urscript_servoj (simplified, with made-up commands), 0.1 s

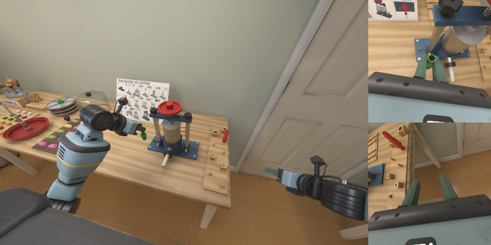R joints 115 66 -123 118 24 -30 91, 524 -283 873, 67 28 -69, 14 -96 -26, 44. L joints 44 30 0 120 40 -95 3, 540 317 974, 64 -19 -74, -29 -96 0, 14. Torso joints 442. Base. Head 14 40. Camera 176 21 1364, 74 18 -64, 24 -97 0
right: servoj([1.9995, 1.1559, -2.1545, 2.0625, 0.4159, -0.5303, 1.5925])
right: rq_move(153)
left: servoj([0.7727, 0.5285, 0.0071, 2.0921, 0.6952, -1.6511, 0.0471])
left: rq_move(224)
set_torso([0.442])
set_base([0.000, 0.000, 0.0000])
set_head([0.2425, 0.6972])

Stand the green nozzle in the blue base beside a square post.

left: servoj([0.7902, 0.5077, -0.0308, 1.9331, 0.6529, -1.5264, -0.0193])
left: rq_move(254)
